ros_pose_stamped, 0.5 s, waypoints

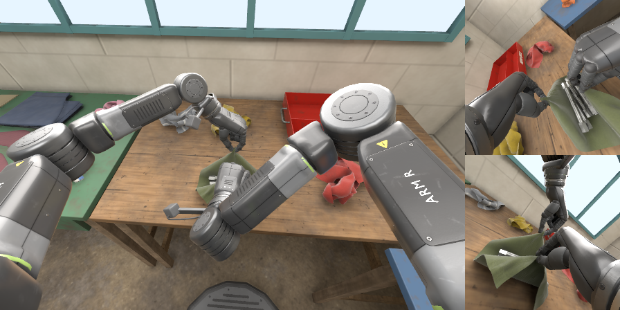R 410 36 914, 54 -7 -84, 83 -11 55, 0, tips 14 41 125, 21 51 126, 4 50 126, -13 47 121, -27 49 109. L 505 34 940, -2 -1 -100, -5 100 -1, 0, tips 13 -42 123, 16 -57 124, 7 -45 63, -10 -43 56, -22 -41 51. Base. Head 4 46. Camera 94 7 1377, 66 5 -75, 7 -100 0
right_pose: {position: {x: 0.4100, y: 0.0364, z: 0.9145}, orientation: {x: 0.722, y: 0.631, z: 0.187, w: 0.214}}
right_gripper: {position: 0.0000}
right_thumb: {thumb_x: 0.0141, thumb_y: 0.0405, thumb_z: 0.1251}
right_index: {index_x: 0.0211, index_y: 0.0507, index_z: 0.1257}
right_middle: {middle_x: 0.0036, middle_y: 0.0500, middle_z: 0.1263}
right_ring: {ring_x: -0.0127, ring_y: 0.0470, ring_z: 0.1214}
right_little: {little_x: -0.0272, little_y: 0.0489, little_z: 0.1091}
left_pose: {position: {x: 0.5047, y: 0.0343, z: 0.9403}, orientation: {x: 0.027, y: -1.000, z: 0.003, w: 0.008}}
left_gripper: {position: 0.0000}
left_thumb: {thumb_x: 0.0134, thumb_y: -0.0423, thumb_z: 0.1226}
left_index: {index_x: 0.0161, index_y: -0.0567, index_z: 0.1242}
left_middle: {middle_x: 0.0066, middle_y: -0.0449, middle_z: 0.0628}
left_ring: {ring_x: -0.0099, ring_y: -0.0430, ring_z: 0.0558}
left_little: {little_x: -0.0218, little_y: -0.0414, little_z: 0.0507}
base: {forward: 0.0000, left: 0.0000, turn_left: 0.000}
head: {pan: 0.070, tilt: 0.804}

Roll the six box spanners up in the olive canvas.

right_pose: {position: {x: 0.4294, y: 0.0397, z: 0.9033}, orientation: {x: 0.722, y: 0.631, z: 0.188, w: 0.213}}
right_thumb: {thumb_x: 0.0175, thumb_y: 0.0665, thumb_z: 0.1138}
right_index: {index_x: 0.0195, index_y: 0.0365, index_z: 0.1200}
right_middle: {middle_x: 0.0049, middle_y: 0.0415, middle_z: 0.1223}
right_ring: {ring_x: -0.0126, ring_y: 0.0471, ring_z: 0.1211}
right_little: {little_x: -0.0273, little_y: 0.0488, little_z: 0.1091}
left_pose: {position: {x: 0.5233, y: 0.0366, z: 0.9537}, orientation: {x: 0.027, y: -1.000, z: 0.003, w: 0.002}}
left_thumb: {thumb_x: 0.0183, thumb_y: -0.0650, thumb_z: 0.1120}
left_index: {index_x: 0.0207, index_y: -0.0343, index_z: 0.1138}
left_middle: {middle_x: 0.0066, middle_y: -0.0450, middle_z: 0.0629}
left_ring: {ring_x: -0.0100, ring_y: -0.0432, ring_z: 0.0557}
left_little: {little_x: -0.0213, little_y: -0.0410, little_z: 0.0514}
base: {forward: 0.0000, left: 0.0001, turn_left: 0.000}
head: {pan: 0.072, tilt: 0.804}
